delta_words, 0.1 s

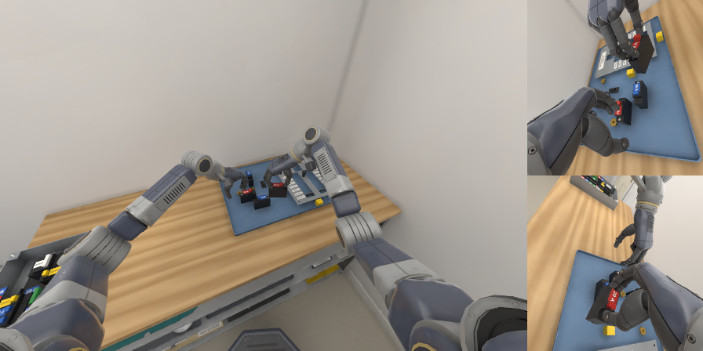R 57 503 485, 0 100 0, -100 0 3, 39, tips 15 18 124, 24 72 125, 6 72 126, -10 41 57, -21 40 52. L -111 538 480, 0 100 -1, -67 -1 -74, 53, tips 15 -13 125, 24 -80 126, 6 -81 126, -10 -41 66, -21 -39 59. Base. Head -3 43. Camera 673, 0 68 73, 100 0 0

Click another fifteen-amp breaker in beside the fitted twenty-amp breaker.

R right 48 away 26 cw 12 close 15t501519496i499490498m500490497r499501499l500500500 L right 48 down 1 away 11 cw 14 close 1t500500500i500500500r500500499l500500500 B500500500
